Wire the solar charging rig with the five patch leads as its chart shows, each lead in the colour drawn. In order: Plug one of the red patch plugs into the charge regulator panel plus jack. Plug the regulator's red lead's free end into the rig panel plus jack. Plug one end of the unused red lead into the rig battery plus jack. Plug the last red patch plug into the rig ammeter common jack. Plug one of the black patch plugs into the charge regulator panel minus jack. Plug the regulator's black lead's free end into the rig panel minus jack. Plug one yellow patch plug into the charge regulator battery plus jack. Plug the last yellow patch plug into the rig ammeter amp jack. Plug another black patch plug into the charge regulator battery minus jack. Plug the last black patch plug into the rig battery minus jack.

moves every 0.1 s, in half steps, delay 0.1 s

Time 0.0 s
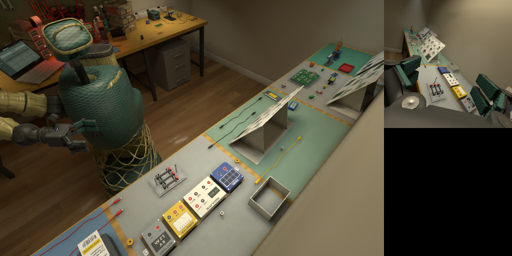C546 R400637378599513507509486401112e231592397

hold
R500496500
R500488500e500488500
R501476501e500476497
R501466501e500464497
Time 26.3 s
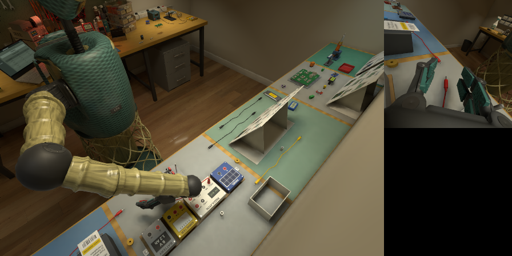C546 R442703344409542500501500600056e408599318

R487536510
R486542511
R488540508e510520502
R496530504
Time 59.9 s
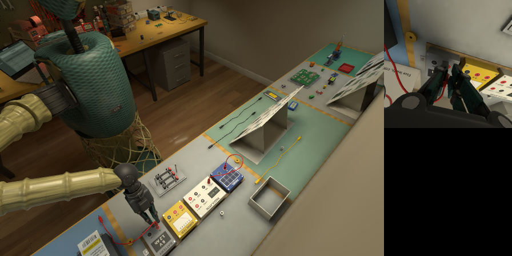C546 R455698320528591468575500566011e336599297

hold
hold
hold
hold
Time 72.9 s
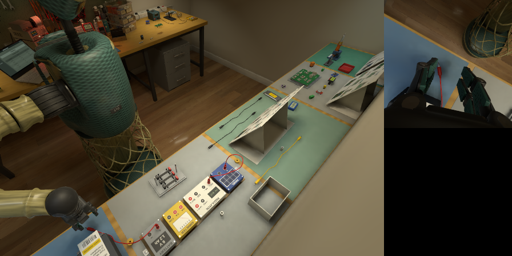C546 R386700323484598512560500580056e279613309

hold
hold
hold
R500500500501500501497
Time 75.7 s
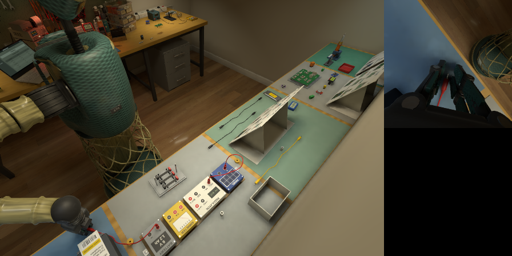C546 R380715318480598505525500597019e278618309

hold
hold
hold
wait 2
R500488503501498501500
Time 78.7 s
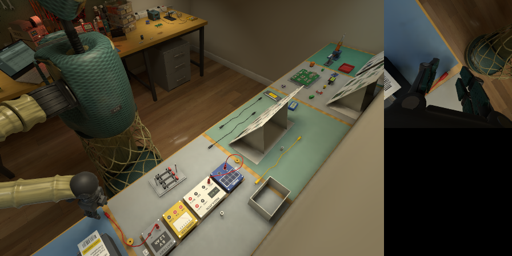C546 R394702333480598504519500598050e296606303

hold
hold
hold
hold
R505484506507498504500
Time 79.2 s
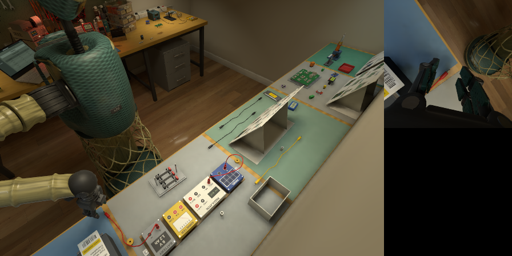C546 R394700333479598504519500598050e295605303

R511470512515496510491
R521472519524492513500
R530486526528490515485e563488482
R540510534525488521500
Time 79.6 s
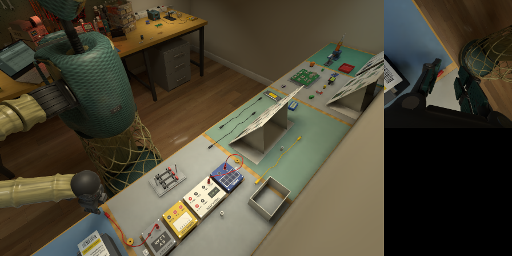C546 R396696335473595513516491598040e301602302

R546526534519490526500
R540528522510496531500
R528518506503502535500
R512506492500506535500
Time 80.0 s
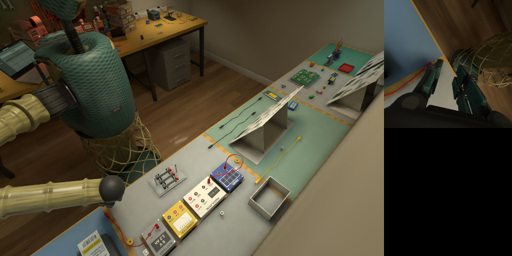C546 R405699342454586524513480597033e326599298

R503496480499508534500
R499488473499510534500
R494486470498510535500
R490488466498510535500
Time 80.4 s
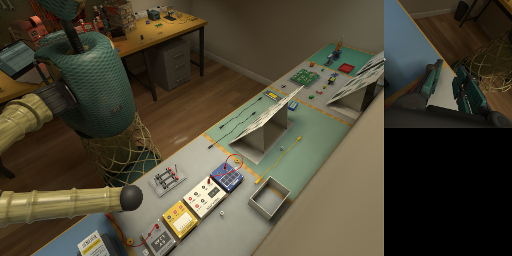C546 R406699338435571527523485596033e343598298

R488492464498510535500
R487504466496508537500
R488514467496506534500
R494524479498504524500
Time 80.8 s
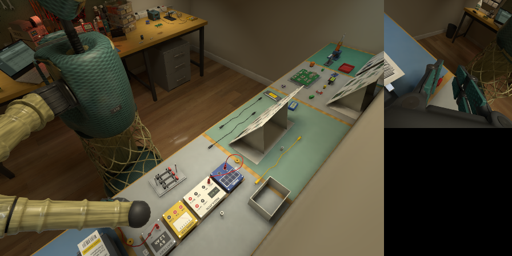C546 R404698330420552531533495594033e352599298

R496526490498502513500
R499516499500500506500
hold
hold
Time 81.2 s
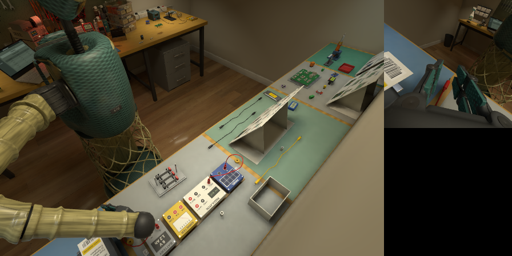C546 R403703327415542533536500593033e359603298

hold
hold
R497510506500502500500
R494522511
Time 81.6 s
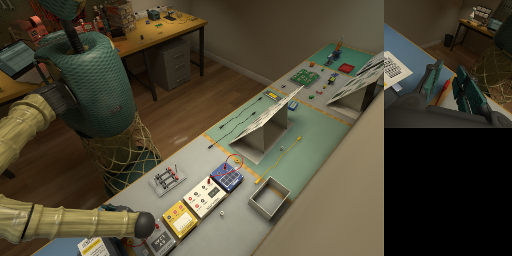C546 R403703327415542532536500593033e359603298

R492536515500504500500
R491542517
R494540511500502500500
R498528504
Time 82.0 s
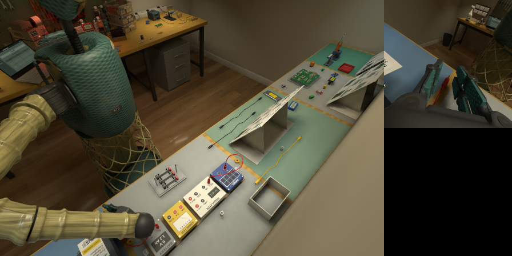C546 R401710330416542535538500593033e359607297

R500518503
R501508501
hold
R500508500500502497490
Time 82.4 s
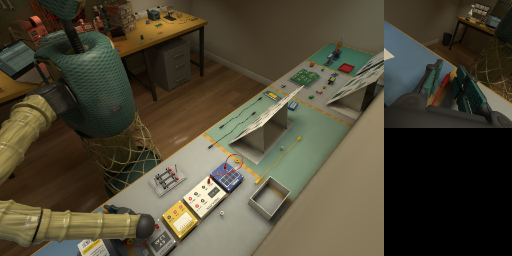C546 R401713330416541535538500592033e361610297

R500508500500502497490
R499508501499500499490
R500508503499500499490
R499508501500500497479
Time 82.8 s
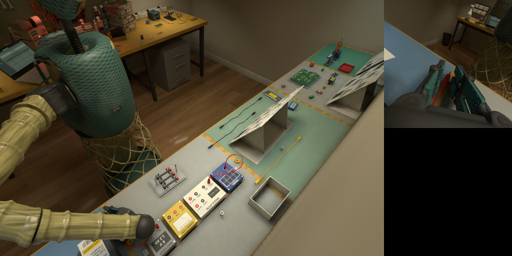C546 R401713330416541535539500592021e361610297

hold
hold
hold
hold
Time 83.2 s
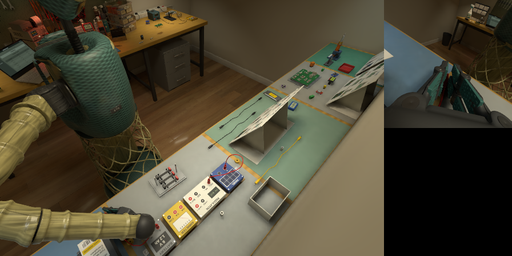C546 R401713331416542535539500592011e361610297

hold
R503486500495500494500
R510464505486500488500
R525450509478500482500
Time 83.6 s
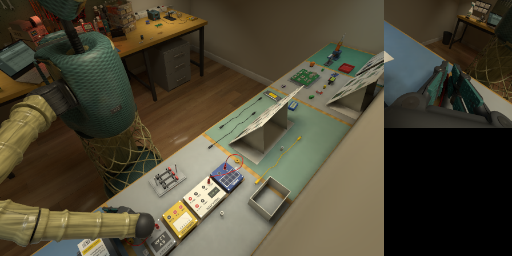C546 R402711331417545534539501592011e360609297

R538454517474500478500
R549468517472500477500
R550480516471502478500
R552488514470502476500
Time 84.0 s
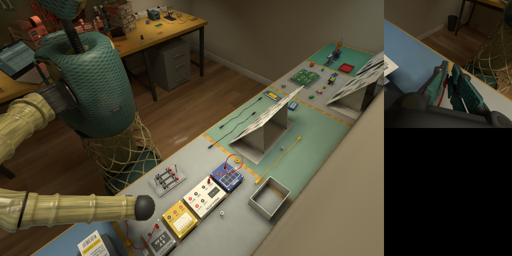C546 R410703334426564523540513591011e357597299

R553492513471502475500
R553496513471502475500
R552498509472502474500
R551496504474502472500
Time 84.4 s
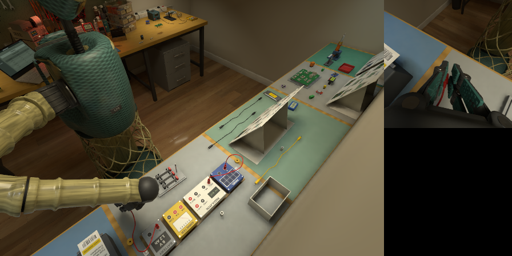C546 R422702337440580508545525586011e360590302

R550494500474504472500
R547492497474504472500
R547488491475504471500
R548484487478506468500
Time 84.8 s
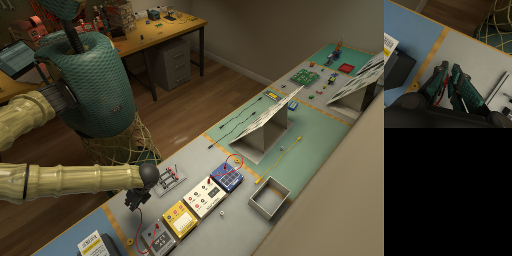C546 R432700337458590493553531579011e362584305

R549482484480506467500
R551478482481506466500
R554476485485504464500
R558474486487504463500
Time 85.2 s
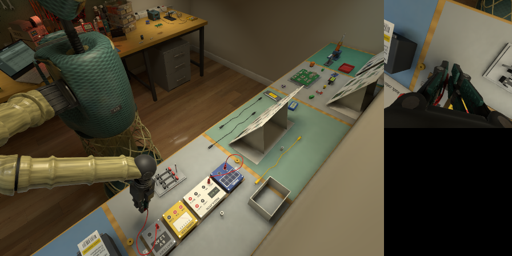C546 R443696333481596481564527572011e359579306

R561474486488506464500
R563480488490504463500
R561490489491504462500
R555508492491504462500
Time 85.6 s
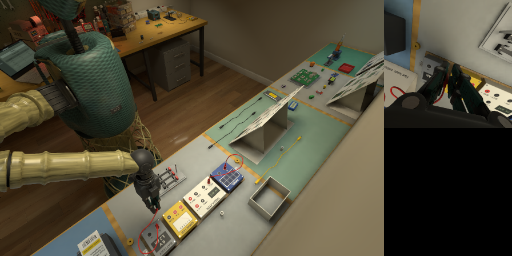C546 R457691331507596474572513569011e356577306

R548524493491504464500
R531532495494502476500
R513532499496502487500
R501520501497502494500
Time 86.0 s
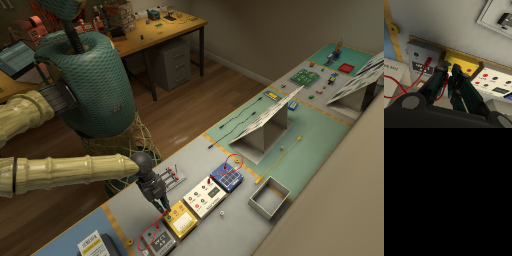C546 R466696329526591469575501566011e356581305

hold
R500500500
hold
hold
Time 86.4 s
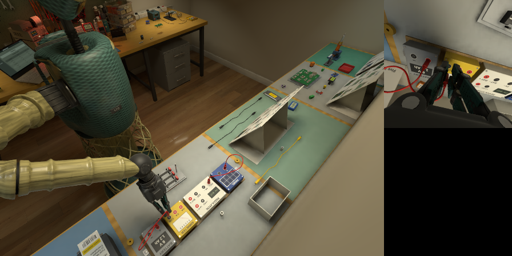C546 R466698329528591468575500566011e357583304

hold
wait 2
R500504500
R500508500501498499500
R500512503
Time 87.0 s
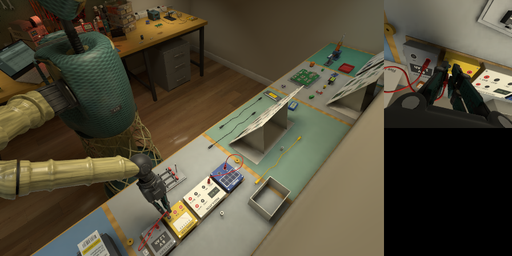C546 R466698329528591468575500566011e357583304

R500512503501500499500
R500512503
R501512501
R500510500
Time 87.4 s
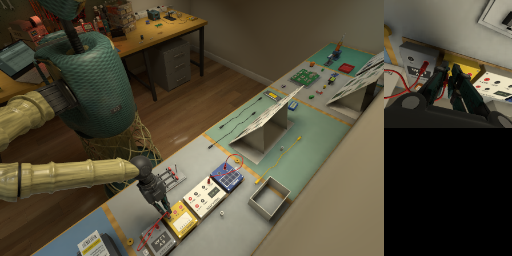C546 R466701330529591469575499566011e357585303

R500508500
hold
hold
hold
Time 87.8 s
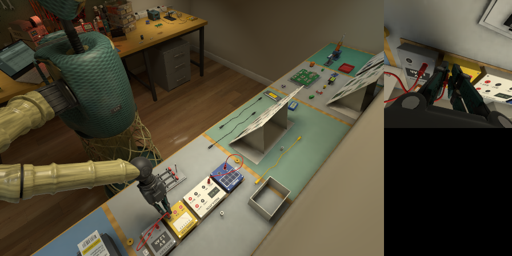C546 R466702330529591469575499566011e358586303

R500510500
R500518500
R501526501
R501530501e510522493
R501530501
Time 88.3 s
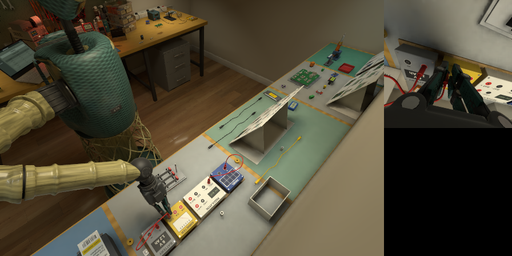C546 R466704330529590468575499566011e359587303

hold
R500518500
R500512500
R501504501
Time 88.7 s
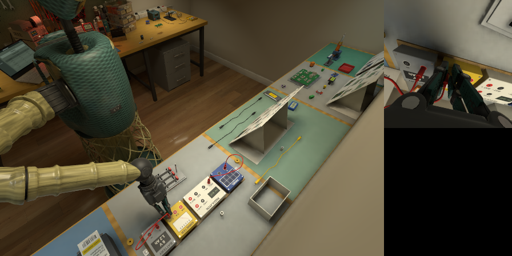C546 R466705330530590467575499566011e359588302

R501498501
R501496501
hold
hold
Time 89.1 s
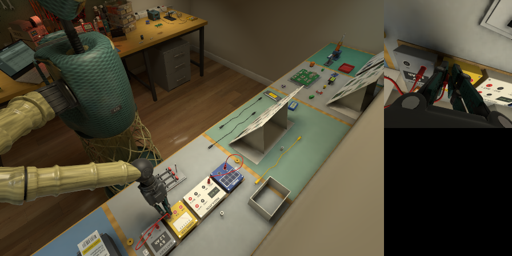C546 R466705330528591469575499566011e359587303

R501498501500500500513
hold
hold
hold
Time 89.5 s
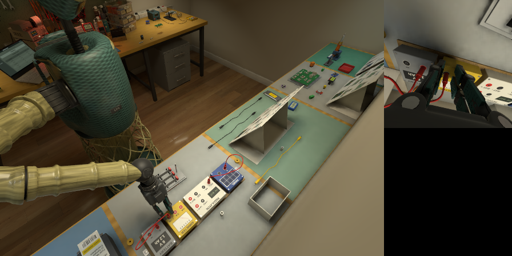C546 R466705330528591469575499566024e359587303

R496490504
R488470514
R481442524499500499500e467470506
R478414526497498497500e454456513
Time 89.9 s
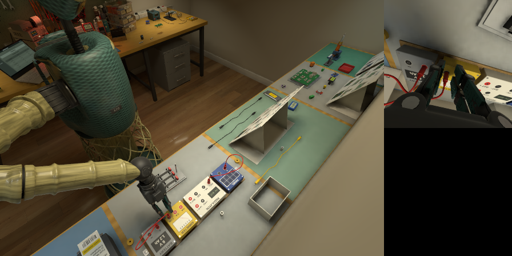C546 R465702331528591469575499566024e358585303

R484400521496498496505e451446518
R496392507493498496500e453444520
R507392493494498497507e460450521
R518394481e464452520
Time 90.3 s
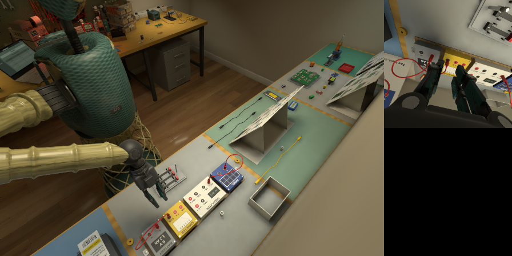C546 R461681335532589467574499567029e347575306

R522400477503500503500e475460521
R519408479505504506500e484466518
R515428486508504506500e491474514
R509450495e495482510
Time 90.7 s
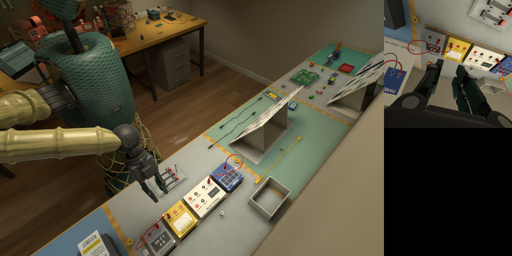C546 R465659331530590468575499567032e341566311

R504472499e497490506
Re500498503
R500498500
hold
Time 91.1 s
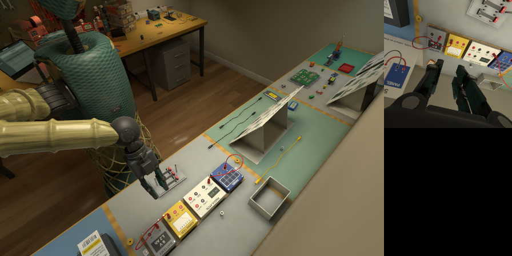C546 R466652330529591470575498566032e340564312

hold
B499500502
B495500509
B489500519
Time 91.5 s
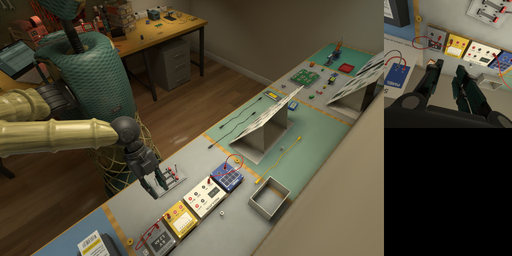C546 R466652330529591470575498566032e340564312

B483500529
R503498506 B477499538
B472499547
B468499553
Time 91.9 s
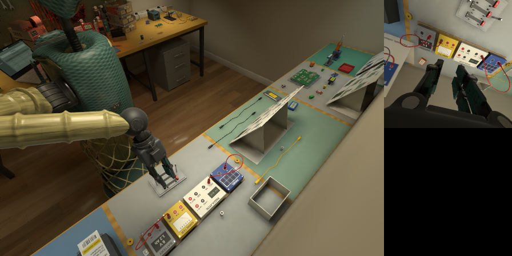C546 R473652344532591472569498572032e349564315

R500498503 B464498560
B460498568
B457497572
B455497576
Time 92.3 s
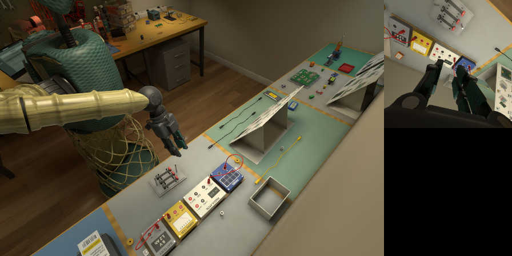C546 R483652376536591478555498584032e367564325

B453497578
R500500500 B452497579
B453496580
B454496579
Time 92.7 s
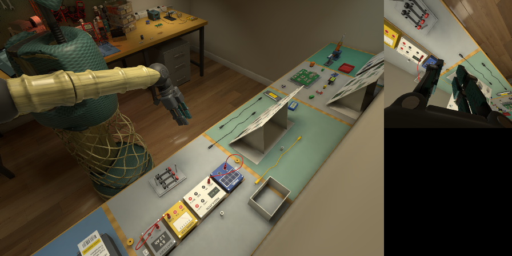C546 R487652419540591487534498594032e386564342

B456497574
B458497569
B461497566
B464498559
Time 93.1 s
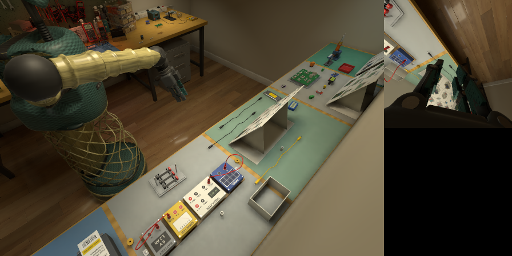C546 R481652461542591497511499599032e401564363

R500500500 B469498551
B474498544
B479499535
R501502499 B484499525
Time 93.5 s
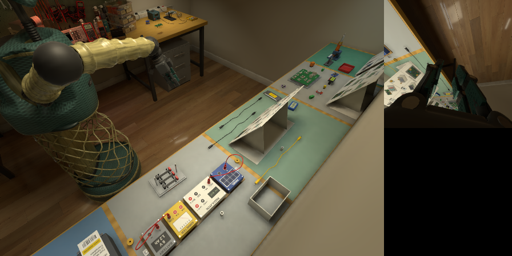C546 R471652489542591504494499600032e408563380

B490499517
R502500496
B505499500
B514499496
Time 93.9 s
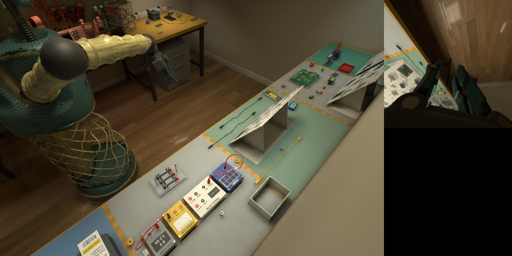C546 R466652497542591506489499599032e408564384

B523499494
B532499492
B541499489
B548499486
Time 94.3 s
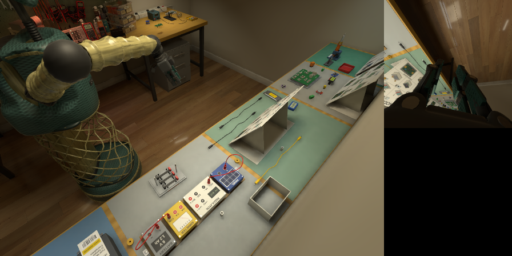C546 R475652492542591505493498600032e414564381

B554499482
B560499479
R500500500 B564499476
B566499475
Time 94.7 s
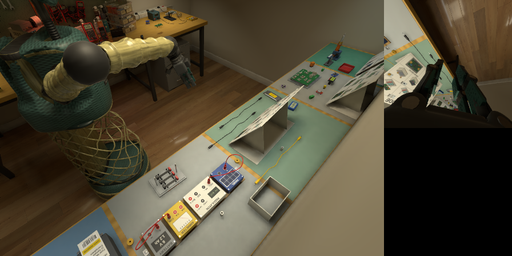C546 R498652484542591502499498600032e429564377

B566499474
B566499473
B564499474
R500500500 B560499475
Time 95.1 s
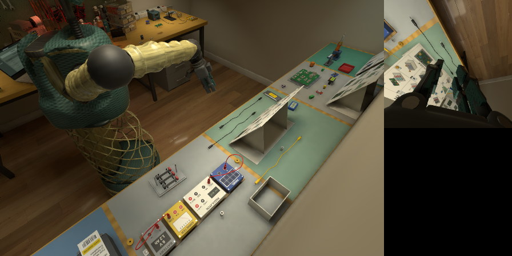C546 R525652471542591498507498600032e447564370

B555499477
B550499480
B542500483
R498498504 B534500486
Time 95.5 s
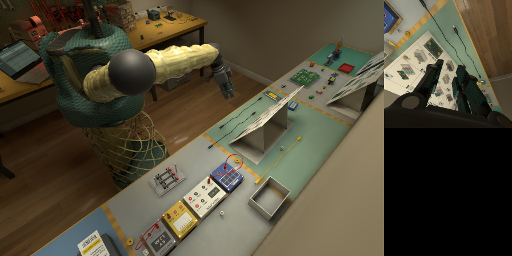C546 R546652458542591496514498599032e462564363

B525500488
B516500492
hold
hold
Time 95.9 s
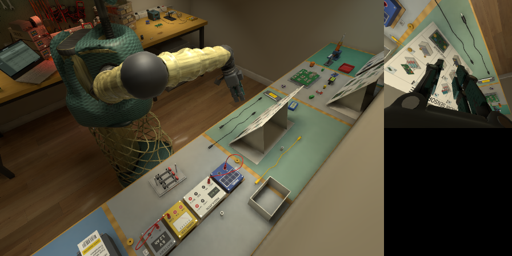C546 R557652452541591494517498598032e469564360

hold
hold
hold
hold
